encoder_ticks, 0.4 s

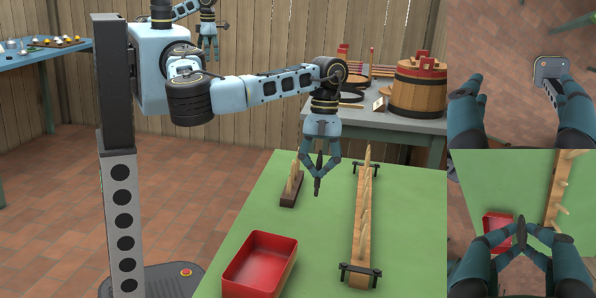R joints 95 109 -87 112 84 -102 35, 297 -545 214, -7 -13 -99, 84 -54 1, 9, tips 19 -12 130, 19 13 131, -19 7 128, -19 -6 128. L joints -61 82 90 126 104 -115 121, 308 396 306, 0 0 -100, 0 -100 0, 112, tips 19 66 131, 19 -66 131, -19 -66 131, -19 66 131. Torso joints 681. Base. Camera -198 -1351 642, 29 88 -38, 95 -31 1
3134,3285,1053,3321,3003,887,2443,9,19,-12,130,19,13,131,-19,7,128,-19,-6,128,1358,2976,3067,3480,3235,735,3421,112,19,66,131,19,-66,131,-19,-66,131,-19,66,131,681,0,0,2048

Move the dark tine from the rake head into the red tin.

3110,3486,1070,3336,2948,905,2240,0,19,-5,127,19,1,126,-19,3,126,-19,-3,126,1354,2973,3064,3483,3230,740,3419,112,19,66,131,19,-66,131,-19,-66,131,-19,66,131,684,0,0,2048
